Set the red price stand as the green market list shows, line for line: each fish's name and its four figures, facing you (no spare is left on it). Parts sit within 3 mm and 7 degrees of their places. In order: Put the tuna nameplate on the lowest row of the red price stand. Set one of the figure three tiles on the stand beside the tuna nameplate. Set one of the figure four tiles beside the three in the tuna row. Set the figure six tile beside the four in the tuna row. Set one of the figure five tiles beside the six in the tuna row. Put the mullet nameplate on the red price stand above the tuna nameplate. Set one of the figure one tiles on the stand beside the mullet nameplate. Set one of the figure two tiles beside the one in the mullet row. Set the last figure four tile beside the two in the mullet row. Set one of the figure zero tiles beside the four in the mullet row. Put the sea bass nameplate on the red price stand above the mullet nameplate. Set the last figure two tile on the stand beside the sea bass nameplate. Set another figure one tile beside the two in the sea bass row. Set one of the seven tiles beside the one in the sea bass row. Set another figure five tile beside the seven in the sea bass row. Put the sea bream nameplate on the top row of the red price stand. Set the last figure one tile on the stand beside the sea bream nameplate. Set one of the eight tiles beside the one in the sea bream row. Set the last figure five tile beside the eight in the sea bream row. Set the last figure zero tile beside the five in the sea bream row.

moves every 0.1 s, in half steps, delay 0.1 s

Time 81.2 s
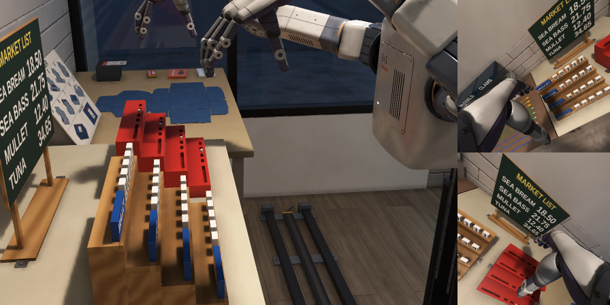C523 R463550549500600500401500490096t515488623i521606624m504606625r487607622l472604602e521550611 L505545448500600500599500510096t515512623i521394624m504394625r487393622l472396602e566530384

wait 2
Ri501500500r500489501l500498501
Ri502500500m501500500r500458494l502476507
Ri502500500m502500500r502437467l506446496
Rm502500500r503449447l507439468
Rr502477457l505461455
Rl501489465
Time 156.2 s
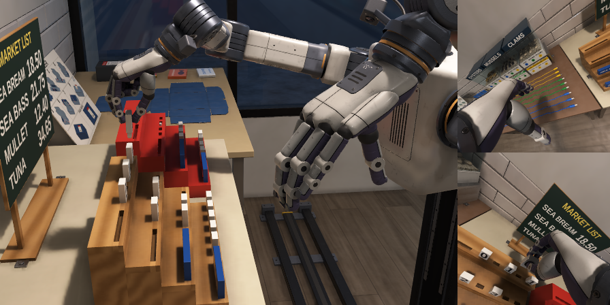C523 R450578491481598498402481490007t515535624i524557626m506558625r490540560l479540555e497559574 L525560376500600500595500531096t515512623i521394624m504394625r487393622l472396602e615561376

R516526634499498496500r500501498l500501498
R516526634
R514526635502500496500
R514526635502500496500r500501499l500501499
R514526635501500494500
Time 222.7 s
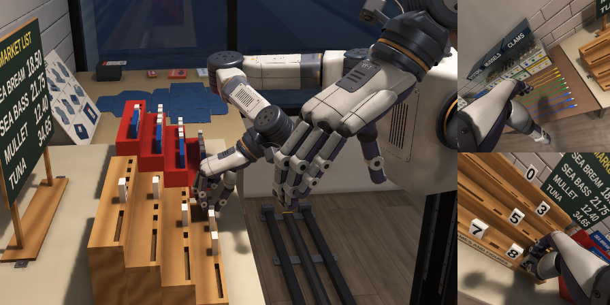C523 R488635500481598498402481491009t515533625i524558626m507558626r490540566l479539559e497582582 L525560376500600500595500531096t515512623i521394624m504394625r487393622l472396602e614561376

R498456501t501511496i499496498m499498498r500500498l500500499
R494420509t502517494i499494497m499497497r500500497l500500497
R487396522i499493498m500495497
R470394550m500494497r500500497
R455410577500500497500t501513496i498492497m500493497r500500497l501501498
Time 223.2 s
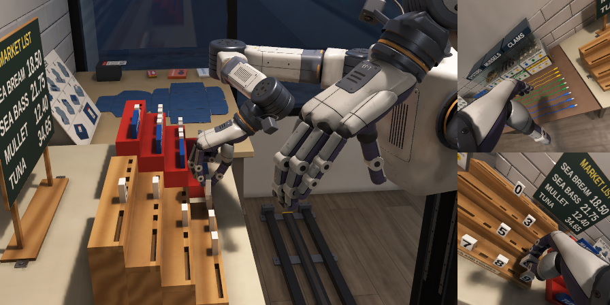C523 R486617503481598498402481491007t515536624i524558626m506558625r490540563l478539556e497574586 L525560376500600500595500531096t515512623i521394624m504394625r487393622l472396602e614561376

R442430596l501501498
R437440605499498496500r500500497l501501498
R435448607l500500498
R435448607500500497500i499493498r500501497l500500498
R435450607502500496500
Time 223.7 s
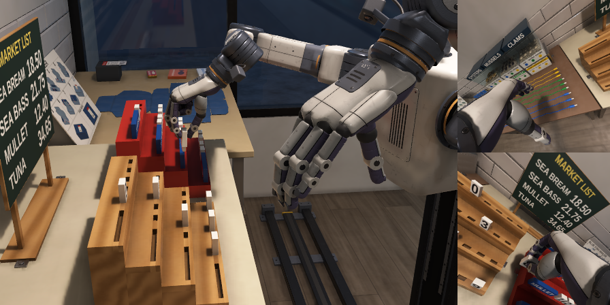C523 R471600528484599498402484490007t515535624i524557625m507558625r490540559l479540553e509568612 L525560376500600500595500531096t515512623i521394624m504394625r487393622l472396602e614561376

R435450607501498494500r500501498l500501498
R433450608
R435448609500500497500
R436450608500500497500t502514496r500501499
R435450607500500497500e528490524
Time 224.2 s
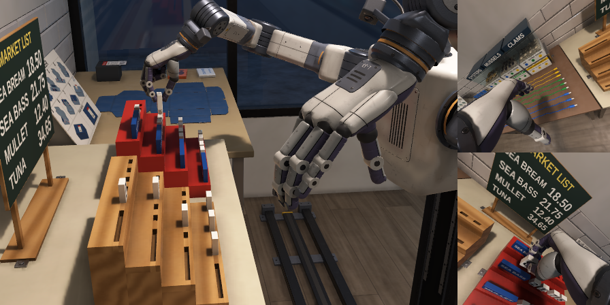C523 R454587556488599498401488489007t515535624i524557625m507558625r490541557l478541551e522569628 L525560376500600500595500531096t515512623i521394624m504394625r487393622l472396602e614561376

R432458609
R435472609502500499500r499502499
R446518591
R461562567500500500500
R478586534
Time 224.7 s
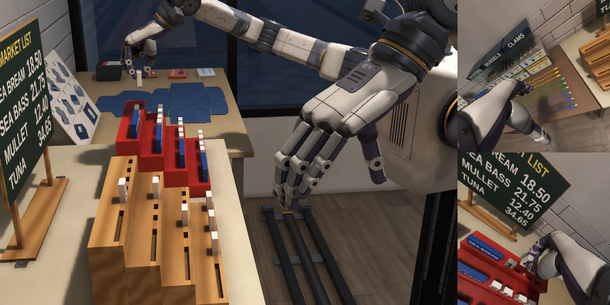C523 R439583581490599498401490489007t515535624i524557625m507558625r490543556l478541551e527569633 L525560376500600500595500531096t515512623i521394624m504394625r487393622l472396602e615561376

R494580512
R500560500
R502540499
R500520497t503514495
hold
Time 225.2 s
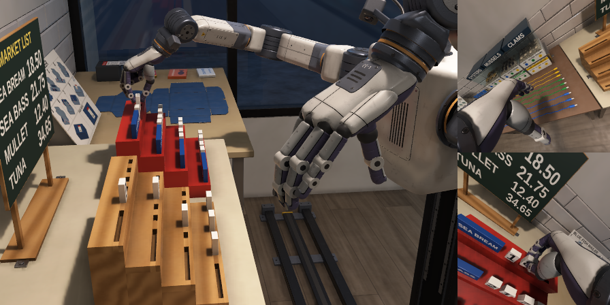C523 R437599584490599498401490489007t515535624i524557625m507558625r490543556l478541551e531574636 L525560376500600500595500531096t515512623i521394624m504394625r487393622l472396602e615561376

hold
R500498500
hold
R498500501499502498500
R497502500500506497500
R497504500500506497500
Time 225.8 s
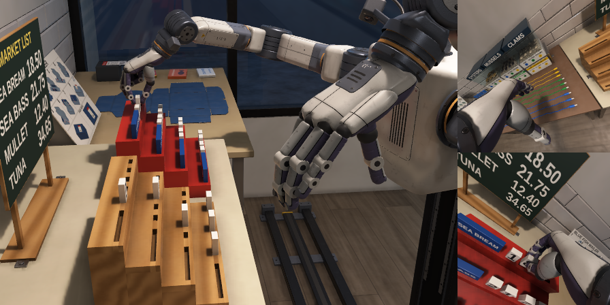C523 R437600584490599498401490490007t515535624i524557626m507558625r490543556l478541551e531574636 L525560376500600500595500531096t515512623i521394624m504394625r487393622l472396602e615561376

R499508498
R500512500
R500512500
R500512500
R500512500
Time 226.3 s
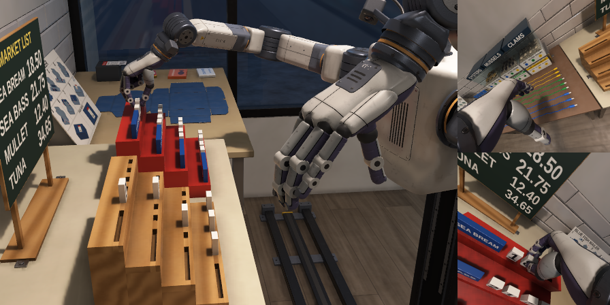C523 R437602584491600498401491492007t515535624i524557626m507558625r490543556l478541551e531574636 L525560376500600500595500531096t515512623i521394624m504394625r487393622l472396602e615561376

hold
R500504500
hold
hold
hold
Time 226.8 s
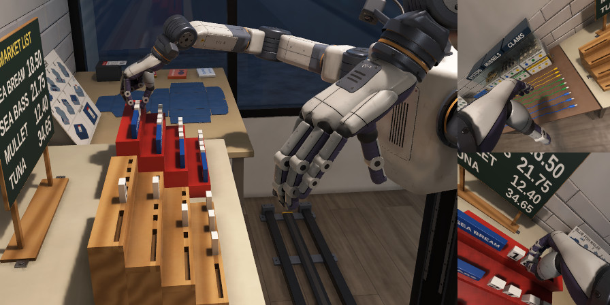C523 R437603584491600498401491492007t515535624i524557626m507558625r490543556l478541551e531574636 L525560376500600500595500531096t515512623i521394624m504394625r487393622l472396602e615561376

hold
R500502500
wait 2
Rt501508498i499496499m499497499
Rt500501500i500499500m500499500
R498502501500500497500t500498500i500502500m500502500
R498500501t500496500i500504500m501504500
R499482498t500494500i500508500m500507500r500499502l500499502
